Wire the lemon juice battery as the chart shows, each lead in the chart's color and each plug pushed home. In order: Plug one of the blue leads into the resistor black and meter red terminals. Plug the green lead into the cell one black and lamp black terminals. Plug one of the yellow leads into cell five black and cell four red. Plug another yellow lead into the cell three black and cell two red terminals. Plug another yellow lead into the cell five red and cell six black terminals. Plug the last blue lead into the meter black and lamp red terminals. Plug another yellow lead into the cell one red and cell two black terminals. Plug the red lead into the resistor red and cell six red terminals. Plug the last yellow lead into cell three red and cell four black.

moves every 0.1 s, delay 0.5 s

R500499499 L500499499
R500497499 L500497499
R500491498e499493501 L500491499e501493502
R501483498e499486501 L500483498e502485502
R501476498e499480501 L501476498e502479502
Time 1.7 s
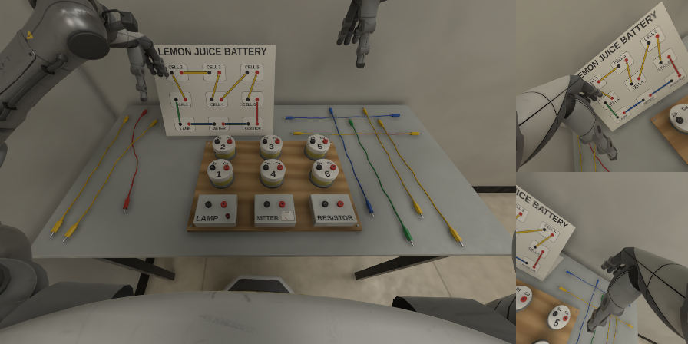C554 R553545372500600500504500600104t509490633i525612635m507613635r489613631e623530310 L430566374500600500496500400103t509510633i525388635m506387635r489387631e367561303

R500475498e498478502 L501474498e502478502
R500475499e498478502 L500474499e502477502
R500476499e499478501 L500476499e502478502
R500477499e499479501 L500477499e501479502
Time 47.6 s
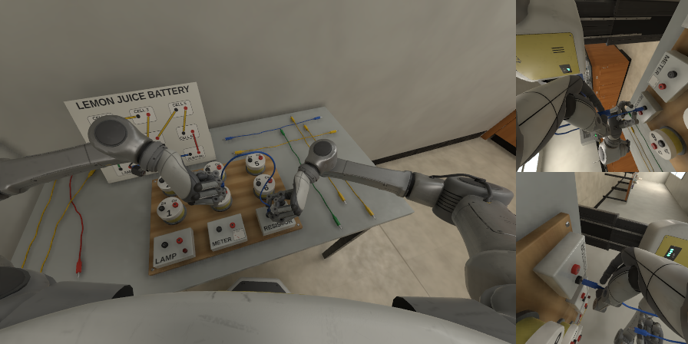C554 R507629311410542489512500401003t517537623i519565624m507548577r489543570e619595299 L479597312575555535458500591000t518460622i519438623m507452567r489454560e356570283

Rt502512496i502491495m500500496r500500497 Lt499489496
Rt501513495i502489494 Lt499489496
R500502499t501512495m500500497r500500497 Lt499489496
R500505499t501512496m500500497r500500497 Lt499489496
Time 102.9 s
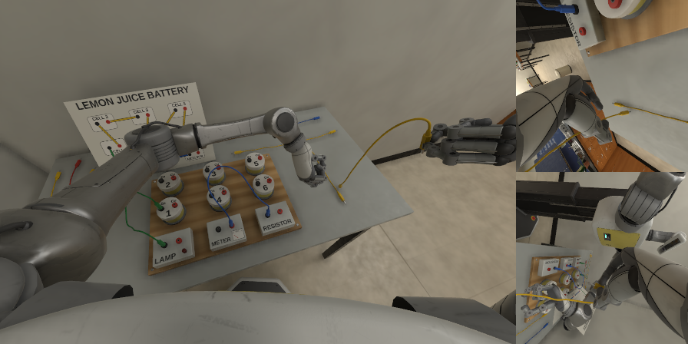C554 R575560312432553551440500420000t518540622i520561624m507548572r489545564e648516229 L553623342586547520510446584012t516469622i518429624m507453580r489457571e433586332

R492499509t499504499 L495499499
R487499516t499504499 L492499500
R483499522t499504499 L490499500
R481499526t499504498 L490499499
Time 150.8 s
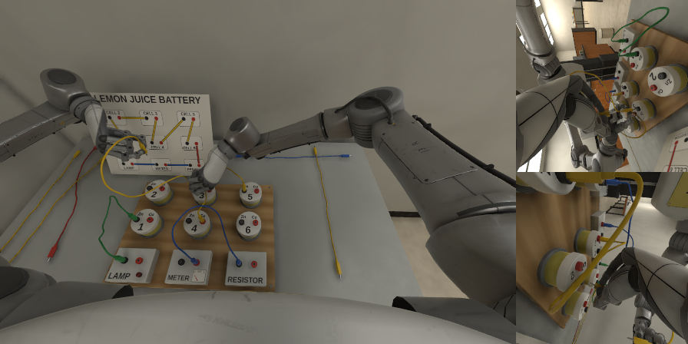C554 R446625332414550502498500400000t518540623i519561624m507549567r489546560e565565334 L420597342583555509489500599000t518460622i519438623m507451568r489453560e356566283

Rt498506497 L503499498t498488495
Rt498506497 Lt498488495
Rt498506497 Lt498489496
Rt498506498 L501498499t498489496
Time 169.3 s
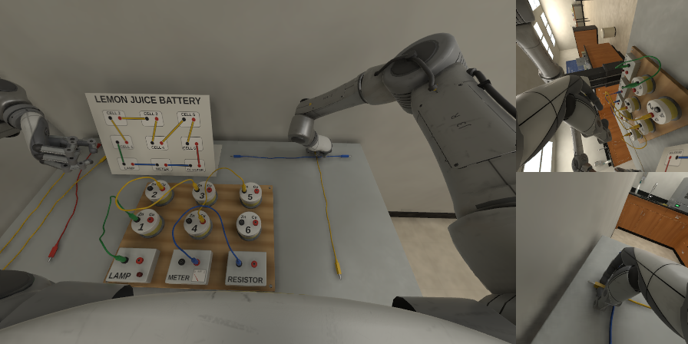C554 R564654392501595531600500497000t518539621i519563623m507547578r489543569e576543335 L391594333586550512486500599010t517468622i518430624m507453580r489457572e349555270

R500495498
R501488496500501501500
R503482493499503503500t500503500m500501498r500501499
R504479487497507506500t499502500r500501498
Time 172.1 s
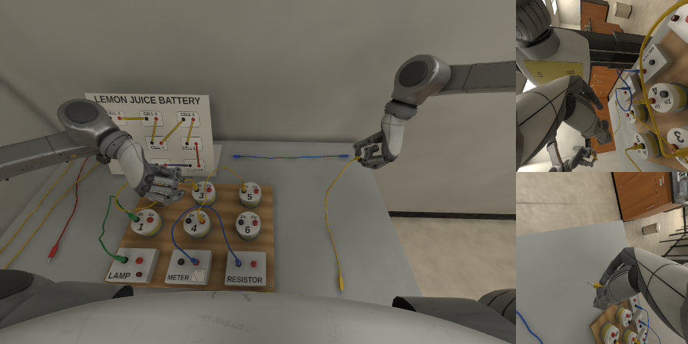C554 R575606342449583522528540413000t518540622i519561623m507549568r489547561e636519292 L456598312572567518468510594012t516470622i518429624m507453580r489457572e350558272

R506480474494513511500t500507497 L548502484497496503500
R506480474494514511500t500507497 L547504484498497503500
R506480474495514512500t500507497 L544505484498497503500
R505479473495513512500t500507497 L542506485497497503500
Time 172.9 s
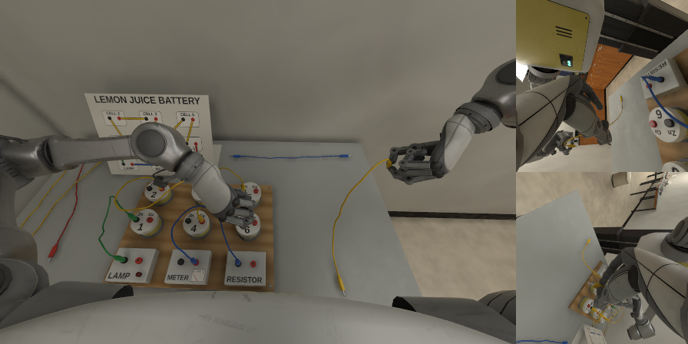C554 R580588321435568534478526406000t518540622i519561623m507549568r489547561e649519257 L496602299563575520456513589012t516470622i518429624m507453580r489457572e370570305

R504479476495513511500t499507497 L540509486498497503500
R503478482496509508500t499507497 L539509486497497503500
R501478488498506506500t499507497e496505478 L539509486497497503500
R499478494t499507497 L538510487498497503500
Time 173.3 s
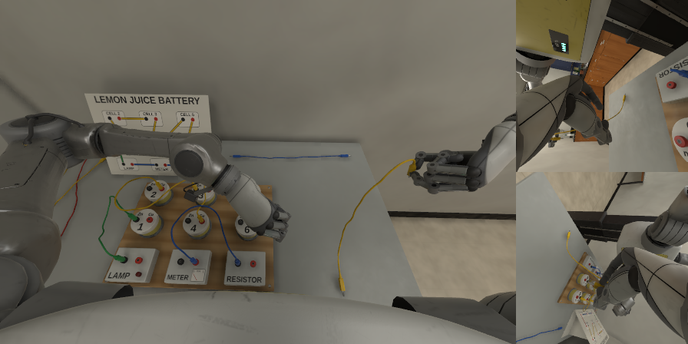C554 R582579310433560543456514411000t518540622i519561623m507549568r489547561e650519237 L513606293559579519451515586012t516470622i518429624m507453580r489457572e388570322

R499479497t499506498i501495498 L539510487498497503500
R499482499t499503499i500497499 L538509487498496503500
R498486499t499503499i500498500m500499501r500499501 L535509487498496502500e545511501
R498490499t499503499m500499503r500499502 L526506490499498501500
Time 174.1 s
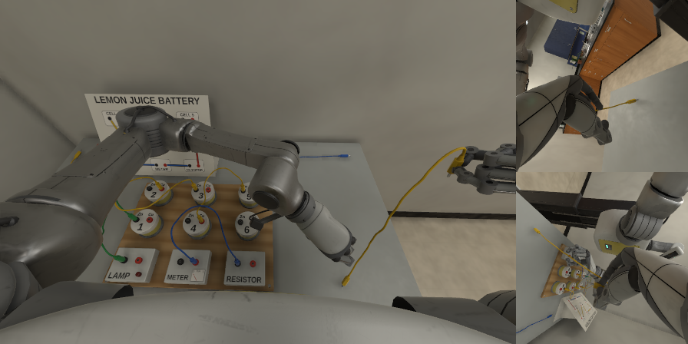C554 R584562301433553552439501420000t518540622i519561623m507549568r489546561e647521215 L546615283549585518441516579012t516470622i518429624m507453580r489457572e432575336

Rt499504499i501496498
Rt499504499
Rt499504499
R498499498t499504499 L498500499
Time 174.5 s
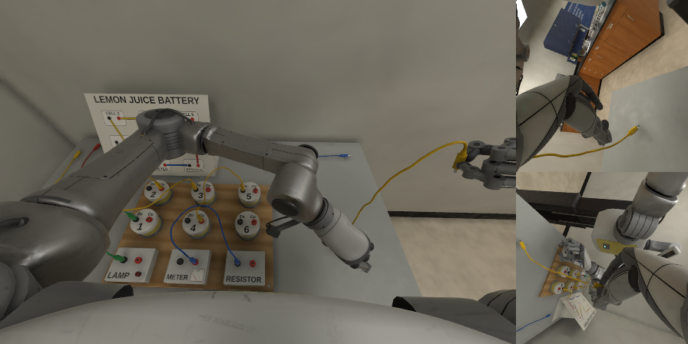C554 R584560301433553552440501420000t518540622i519562624m507548571r489545563e646521215 L553616280547586518440516578012t516470622i518429624m507453580r489457572e442577336

R496499498t499504498 L497500500
Rt499504498
R498499499499500500500t499503498
Rt499503499
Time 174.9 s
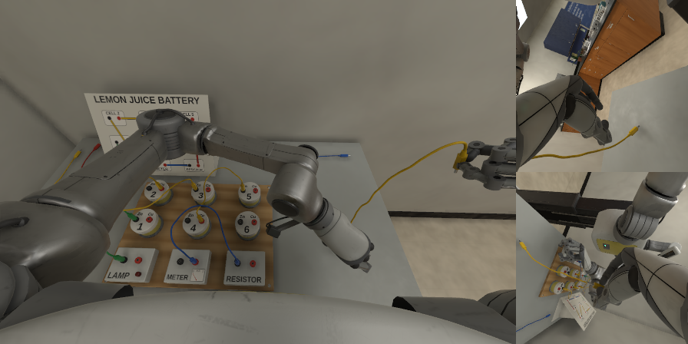C554 R584560301432553552440501420000t518540622i519562624m507548572r489545564e647521214 L553616280547586518440517578012t516470622i518429624m507453580r489457572e442577336

Rt499504499
R500499498t499504499 L499498498
R503499497t499504499 L500496498
R508499496t499504499 L502489499
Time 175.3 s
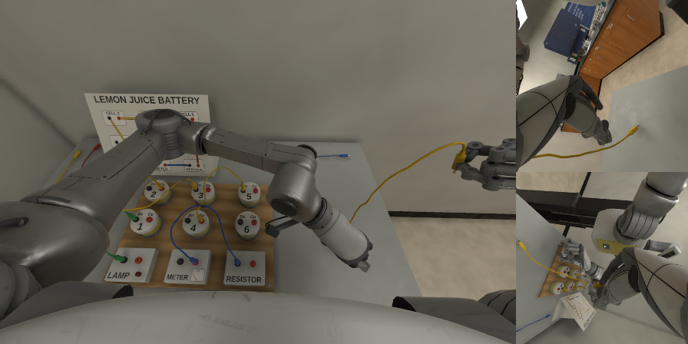C554 R583560301432553552440501420000t518540622i519562624m507548572r489545564e647521214 L552616281547586518440517578012t516470622i518429624m507453580r489457572e442577336

R514499494t499504499 L506477500501500502500
R516499493t499504498 L509472499501500503500e519475506
R512499494t499504498 L511477498501500503500e521477504
R506499496t499504498 L511492499501500503500e518489501
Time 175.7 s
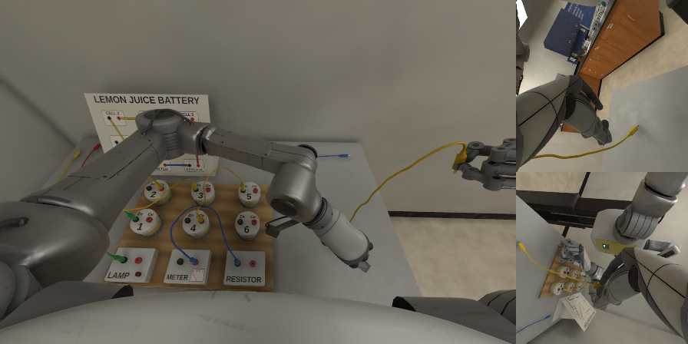C554 R584560301432553551440500420000t518540622i519562624m507548572r489545564e647521215 L552616281547586518440517578012t516470622i518429624m507453580r489457572e442577336

Rt499504499 L508514500501500503500e513503498
Rt499504499 L505525500
R498498499t499504499 L503523500501500501500
Rt499504498 L502514498
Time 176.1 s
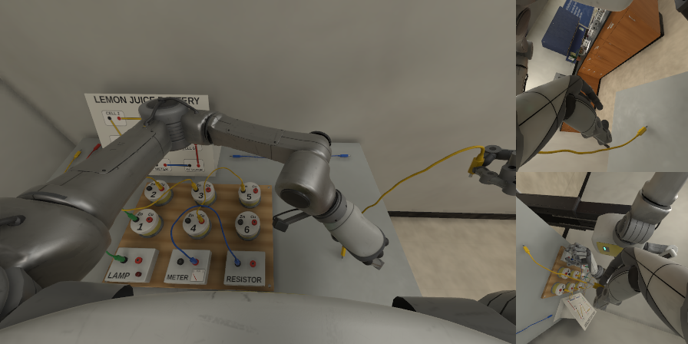C554 R590560299432553551440500420000t518540622i519562624m507548572r489545564e646521212 L555607281545587519440514578012t516470622i518429624m507453580r489457572e447571338

Rt499504498
Rt499504498 L499500499
Rt499504499
Rt499504499
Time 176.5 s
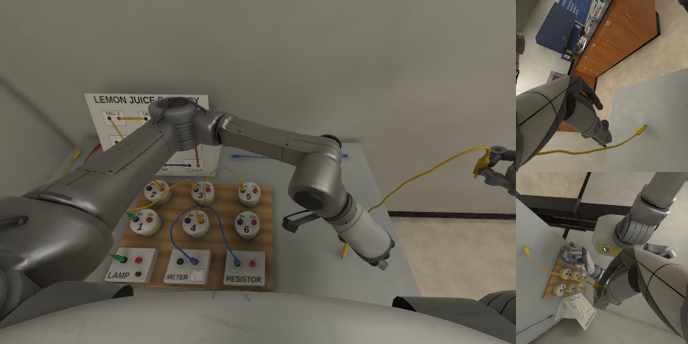C554 R591560299432553551440500420000t518540623i519562624m507548572r489545564e645521211 L559613281541589520439511579012t516470622i518429624m507453580r489457572e452571337

Rt499504499
Rt499504498 L499500499
Rt499504498 L499507500500500499500
Rt499504498 L499517502499501497500
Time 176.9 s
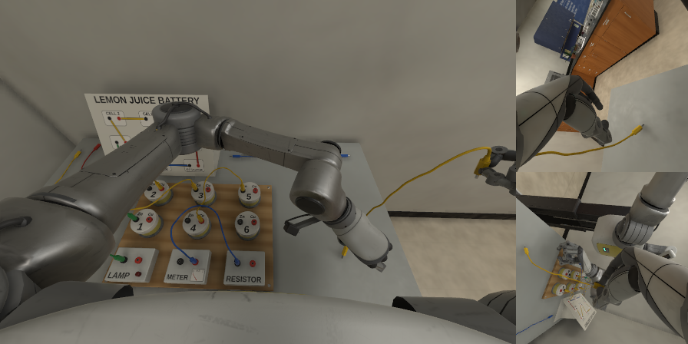C554 R591560298432553551440500420000t518540622i519562624m507548572r489545564e645521211 L559616281541589520439510579012t516470622i518429624m507453580r489457572e453573337

Rt499504499 L498528505499503494500e485523494
Rt499504499 L498536507499504492500e481528491
Rt499504499 L498540508499504492500
Rt499504498 L499541508499504492500
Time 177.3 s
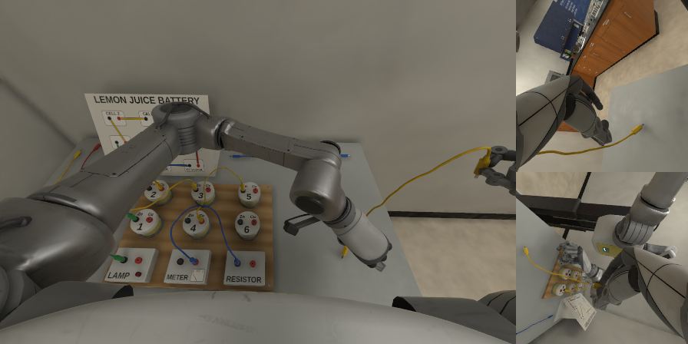C554 R591560298432553551440500420000t518540622i519562624m507548572r489545564e645521211 L560616281541589520439510579012t516470622i518429624m507453580r489457572e453573337

Rt499504498 L503536506499503494500
Rt499504498 L507529503500502496500
Rt499504499 L510522502
Rt499504499 L510517501
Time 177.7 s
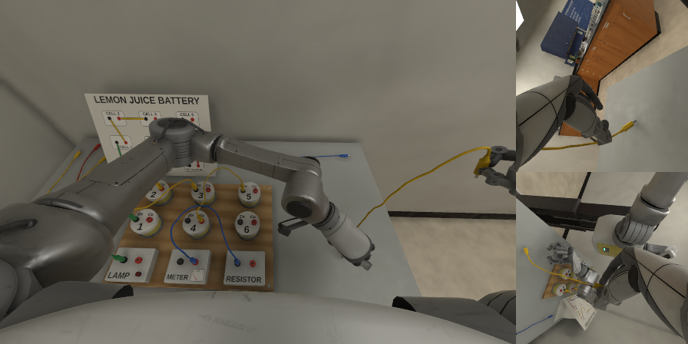C554 R591560298432553551440500420000t518540623i519562624m507548572r489545564e645521211 L560629284549585517444517581012t516470622i518429624m507453580r489457572e447582334

Rt499504499 L508511500
Rt499504498 L505507500
R498499499t499504498 L502503500
Rt499504499
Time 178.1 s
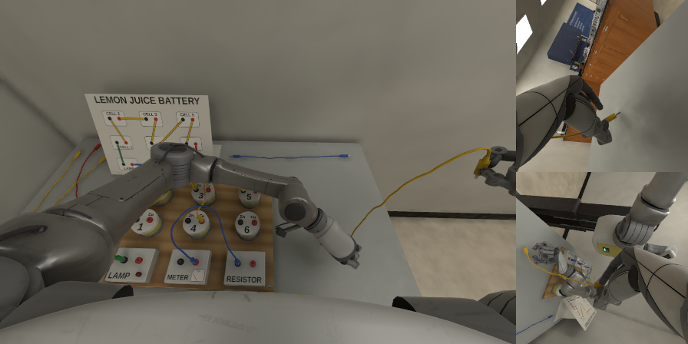C554 R591560298432553551440500420000t518540622i519562624m507548572r489545564e646521211 L562644286556582513449522583012t516470622i518429624m507453580r489457572e442596327

Rt499504499
Rt499504499 Lt500499501i500502500
Rt499504498 Lt501496501i501505500
Rt499504498
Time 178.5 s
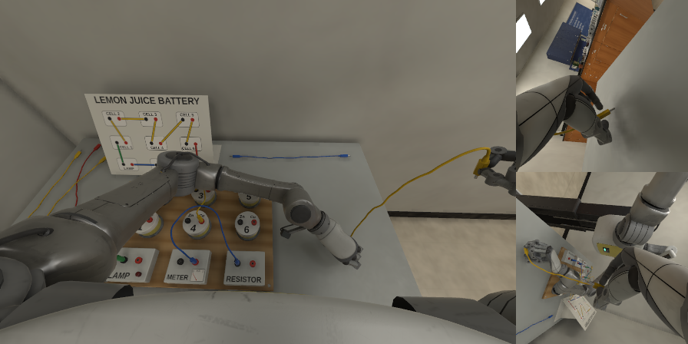C554 R591560298432553551440500420000t518540622i519562624m507548572r489545564e645521211 L566649287556582514449522583012t516470622i518429624m507453580r489457572e445601324

Rt499504498 Lt501494500i500505500
Rt499504499 Lt501494500i500505500
Rt499504499 Lt501494500i500505500
Rt499504499 Lt500497500i500501500
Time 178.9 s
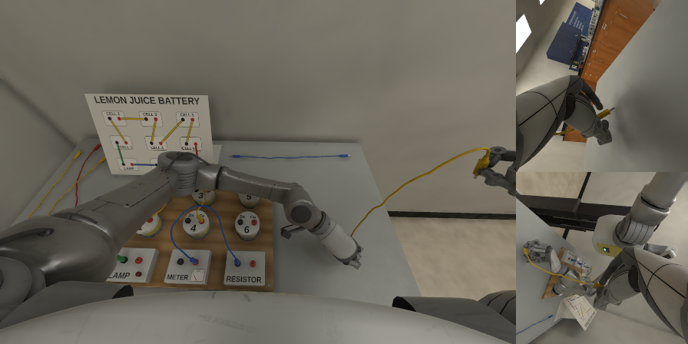C554 R591560298432553551440500420000t518540623i519562624m507548572r489545564e645521211 L566649287556581514449522583011t516469622i518430624m507453580r489457572e445601324

Rt499504498 Lt500495498i501505497r500500499
Rt499504498 Lt501491496i502510495m500500497r500500497
Rt499504498 Lt501487495i502514493
Rt499504499 Lt501488496m500500496r500500497
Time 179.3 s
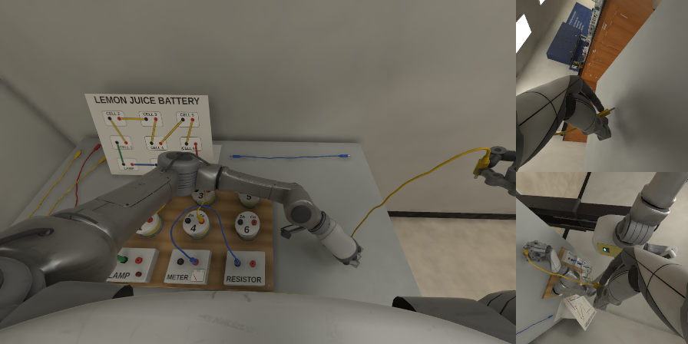C554 R591560299432553551440500420000t518540622i519562624m507548572r489545564e645521211 L566649287556581514449522583002t517463623i518435624m507453580r489457572e445601324

Rt499504499 Lt501488496m500500497r500500497
Rt499504499 Lt501489496m500500497r500500497
Rt499504498 Lt501489496m500500497r500500497
Rt499504498 Lt501489496m500500497r500499497
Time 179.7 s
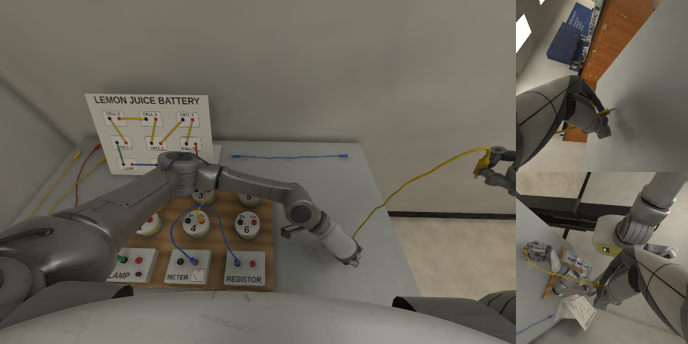C554 R591560299432553551440500420000t518540622i519562624m507548572r489545564e645521211 L566649287556581514449522583000t518460622i519437624m507453578r489457570e445601324

Rt499504498i501495498 L499498499t501489496m500500497r500499497
Rt499506498i501494498m500500499r500500499 L498492500500501499500t500489496m500500497r500499497
Rt499506498m500500498 L497484500501502499500t500489496m500500497
Rt499506498r500501498 L496470501502502499500t500489496m500499498r500499498
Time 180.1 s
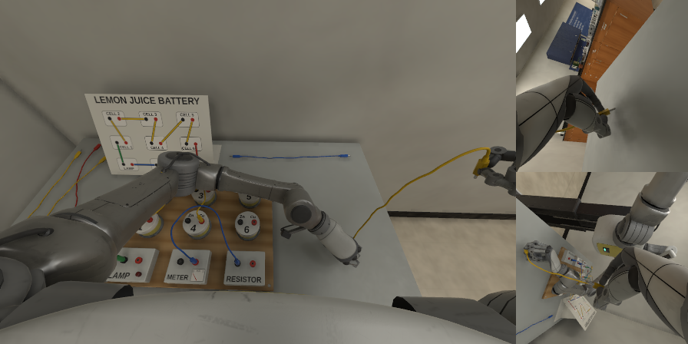C554 R591560299432553551440500420000t518540623i519562624m507548572r489545564e645521211 L566649287556581514449522583000t518460622i519437623m507453574r489457566e445601324

Rt499506498m500501498r500501498 L494457502503503499500t500489496m500499498
Rt499506498 L493449502503504498500t500489496m500498499r500498499e499465519
R498499499t499506497 L493445502503505498500t500489496m500499499
R495499500t499506497m500500499 L493445503503505498500t500489496
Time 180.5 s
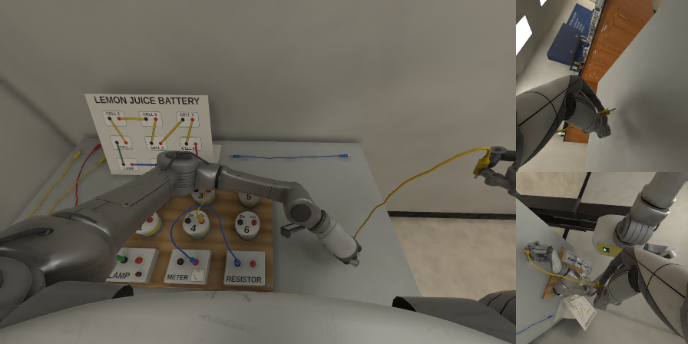C554 R591560299432553551440500420000t518540622i519561624m507548571r489545563e645521211 L565647287557581513450522584000t518460622i519437623m507453570r489455562e445601324

R489499502501499500500t499506498 L492447503503505498500t500489497
R479500507501498500500t499506498 L485456507503504498500t500489497
R469501511500497500500t499506498i501494497 L476466512503504498500t500489497
R462502513500496501500t499507498 L464479520502504498500t500489496
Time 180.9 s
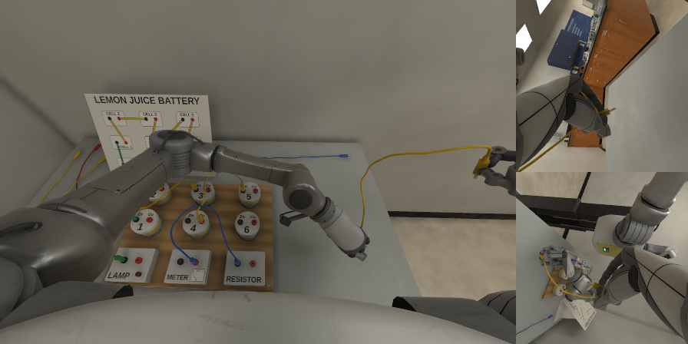C554 R591560298432553551440500420000t518540623i519561624m507549569r489546561e645521211 L563628288559579514454519587000t518460621i519437623m507451568r489454560e444589331

R460501514501496501500t499508497i501492496r500500499 L456490525502505498500t500489496
R460501514501496501500t499509496i501491495 L452495526503505498500t500489496
R460501513501496501500t499510496i501490495 L452497526503504498500t500489496
R461502513501496501500t499512495i502489494 L452497526503504499500t500489496i503513493
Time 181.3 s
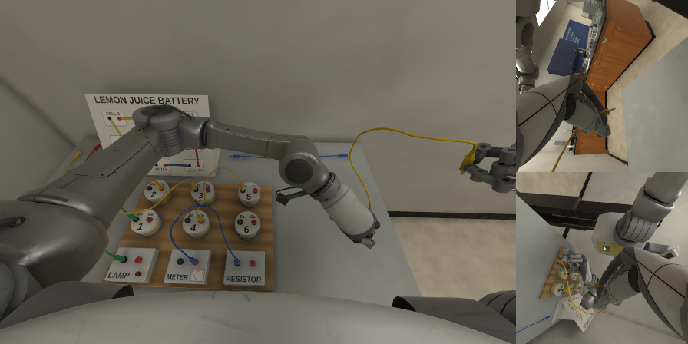C554 R584560301431553550441500419000t518540622i519561624m507549568r489546561e646521214 L558607291562577514460516590000t518460622i519437624m507451568r489453560e441575337

R461502513501497502500t499513495i502488494 L452498526503505499500t500489496
R460501514501497502500t499513495 L451497527503505499500t500490496
R460501514501496501500t499513495 L451497527503504499500t500490496
R460501514501496501500t499513494e492495550 L451497527503504498500t500490497
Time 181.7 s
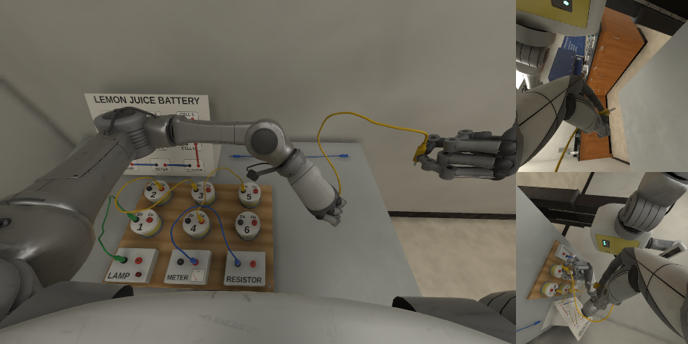C554 R568561307428552546447500415000t518540622i519561624m507549568r489546560e649519228 L541602301566574512467513594000t518460622i519437624m507451568r489453560e422576334

R460502514501496501500t499513494 L451498527503504498500t500490497
R460501514501496501500t499513494 L451498527504504499500t500490497
R460502514501496501500t499513494 L451498527504504499500t500490496
R460501514501497502500t499513494 L451498528503504499500t500490496
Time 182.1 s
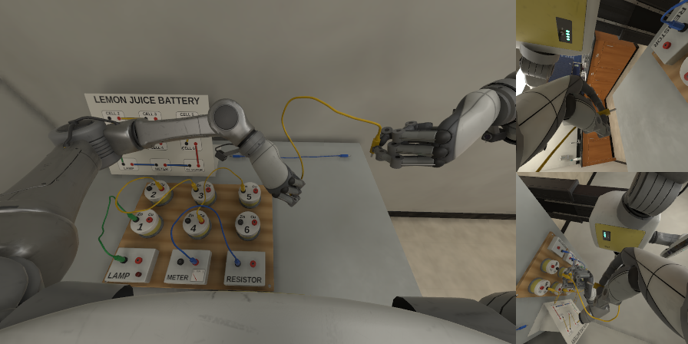C554 R551562313424550542451499413000t518541623i519561624m507549568r489546560e650518246 L520601313568572511474510596000t518459621i520437624m507451568r489453560e401578327

R461502514501497502500t499513494e480501546 L452497527503504499500t500490497
R463507513501496501500t499513494e478502545 L453497526503504499500t500490497
R466514512501496501500t499513494e478508543 L456498524503504499500t500490497
R471526510501496502500t499513494e480517540 L466498519502503499500t500490497
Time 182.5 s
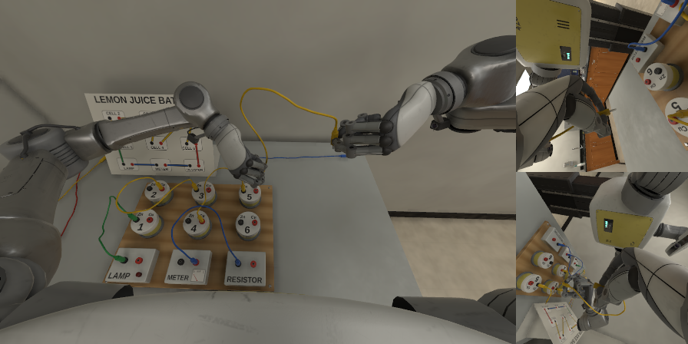C554 R535563319421549537457499410000t518541623i519561624m507549568r489546560e646517266 L500599324571570510480505598000t518459622i520437624m507451568r489453560e386576317

R476538507501495502500t499513494 L478499513501502500500t500490497
R481545505501495502500t499513494 L490500506t501490497
R482548504501496501500t499513494 Lt501490496
R482549503502496501500t499513494 Lt501490496
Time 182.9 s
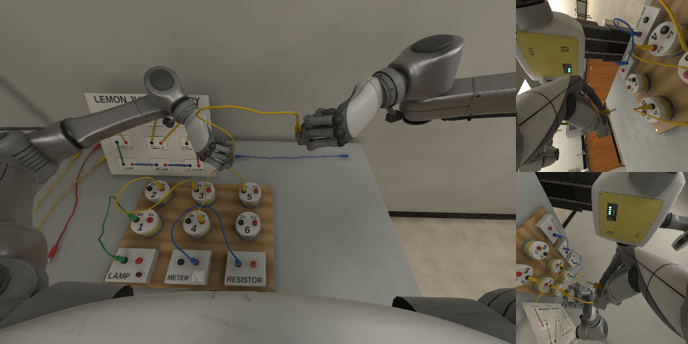C554 R519566325418547532463499407000t518541622i519561624m507549568r489546560e638517286 L480597336574567509487502599000t518459621i520437624m507451568r489453560e376573310

R481549503501495501500t499513494e479534527 Lt501490497
R482548503501495501500t499513494e476532525
R483547504501496501500t499513494
R487543503501497500500t499513494
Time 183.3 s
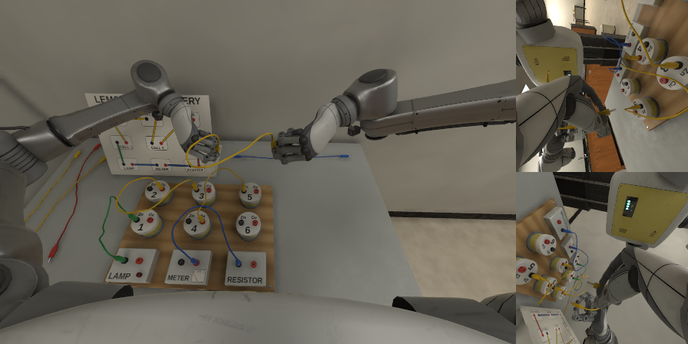C554 R508583328415545526470499405000t518541622i519561624m507549568r489546560e630527302 L472597341574566508489501599000t518459622i520437624m507451568r489453560e373571307

R492537501501498500500t499513494
R497531499t499513494
R500527498t499513494
R501519499t498511495i502489494
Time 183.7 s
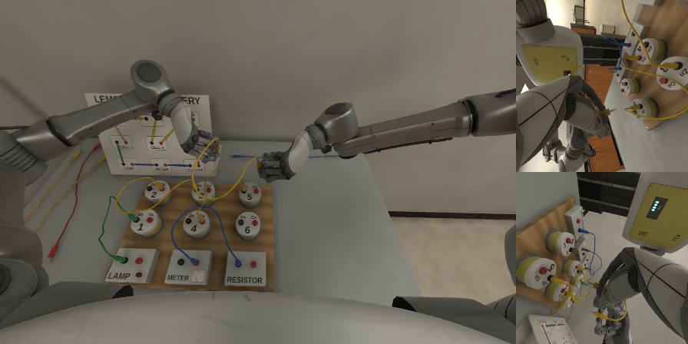C554 R500604330412543521477500403000t518541622i519561624m507549568r489546560e621542313 L472597340574567508489500599000t518459622i520437624m507451568r489453560e373570307

R501512499t498507497i501493497m500500499
R501505500t498505497i501495497
R500501499t498506497
Rt498506498
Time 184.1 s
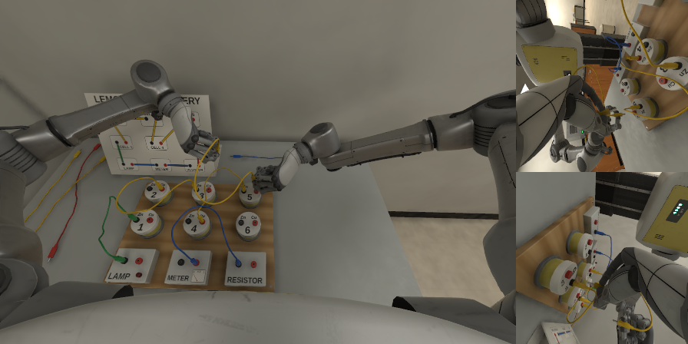C554 R497619331411542519480501402000t518541622i519561624m507549568r489546560e615555317 L472597340574567508489500599000t518459622i520437624m507451568r489453560e373570307

Rt498506498i501495498m500500501
Rt498506498
Rt498506498
R501499499t498506498
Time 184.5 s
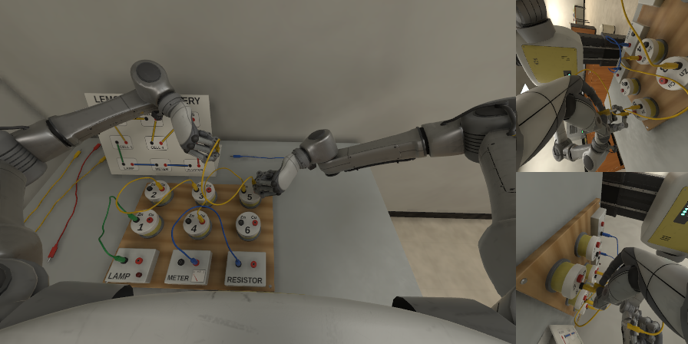C554 R497624331411542519480501402000t518540622i519561623m507549567r489546560e614559317 L472597340574567508489500599000t518459622i520437624m507451568r489453560e373570307

R502499499t498506498 L502499499
Rt498506498
Rt498506498
Rt498506497
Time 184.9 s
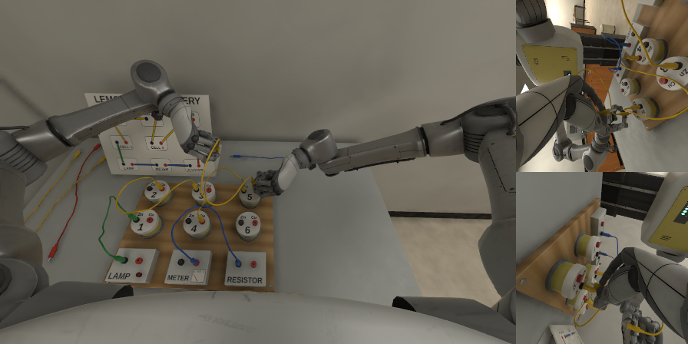C554 R497624331411542519480501402000t518540622i519561623m507549568r489546560e614559318 L472597340574567508489500599000t518459622i520437624m507451568r489453560e373570307

Rt498506497
Rt498506497
Rt498506498
Rt498506498
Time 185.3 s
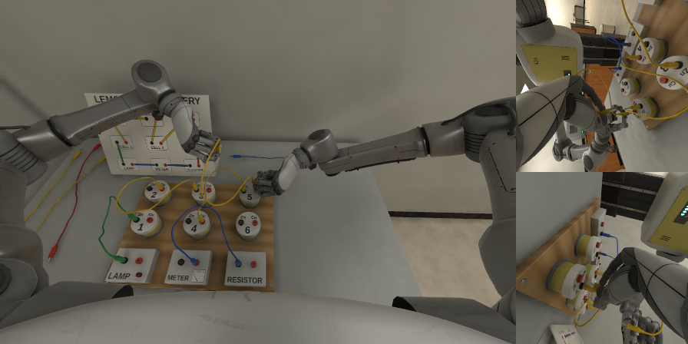C554 R497624331411542519480501402000t518540623i519561624m507549568r489546560e615559317 L473597341574567508489501599000t518459622i520437624m507451568r489453560e373571307

Rt498506498
Rt498506498
Rt498506498
Rt498506498
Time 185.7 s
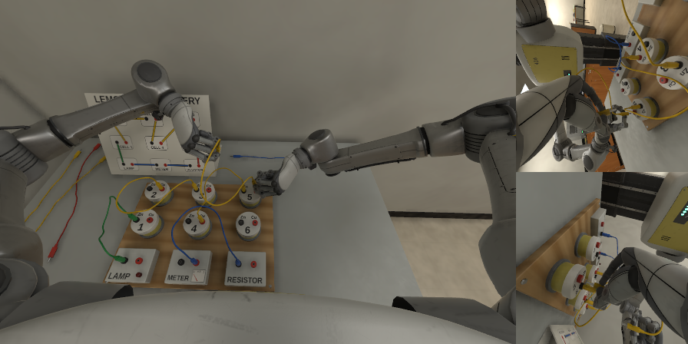C554 R497624331411542519480501402000t518540622i519561624m507549568r489546560e615559317 L473597341574567508489500599000t518459622i520437624m507451568r489453560e373571307

Rt498506497
R500503498t498506497
R500507497t498506497
R501507497t498506498
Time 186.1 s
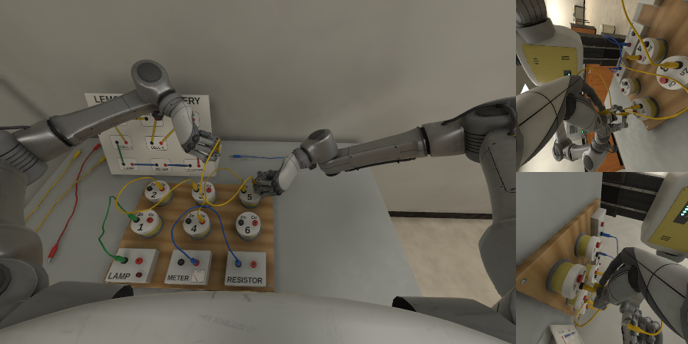C554 R497624331411542519480501402000t518540623i519561624m507549568r489546560e615559317 L473597341574567508489501599000t518459622i520437624m507451568r489453560e373571307

R501505498t498506498
R501504499t498506498
R501504499t498506498
R501503499t498506498
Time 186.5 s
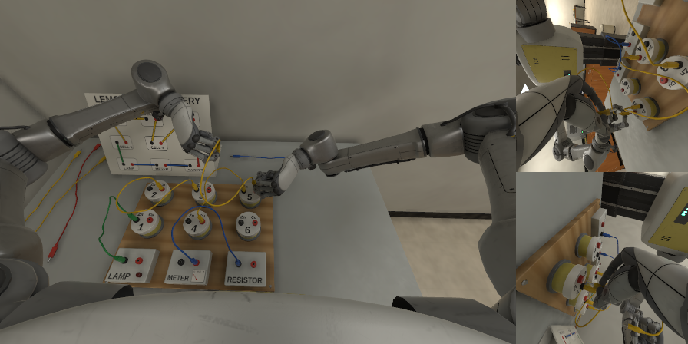C554 R497625331411542519480501402000t518540622i519561624m507549568r489546560e614559317 L473597341574567508489500599000t518459622i520437624m507451568r489453560e373570307

R502501499t498506498
R503501500t498508497i501494497
R504502500t498509496i501492496
R503503499t498510496i502491496
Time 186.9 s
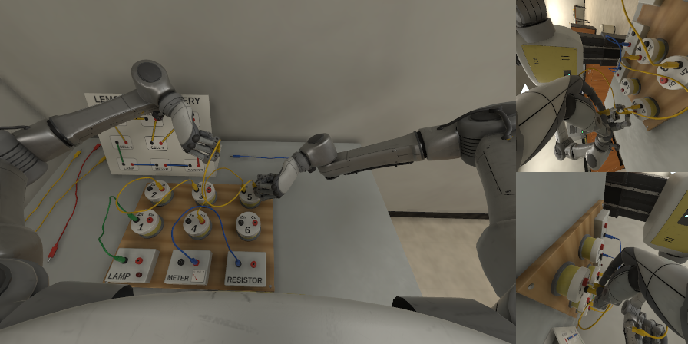C554 R497628331411542519480501402000t518540622i519561624m507549568r489546560e614561317 L473597341574567508489500599000t518459622i520437624m507451568r489453560e373571307

R502504499t498511495i502490495
R501504499t498512494i502489494
R501504499t498513494i502488493
R501503499t498513495i502488494 Lt503490497
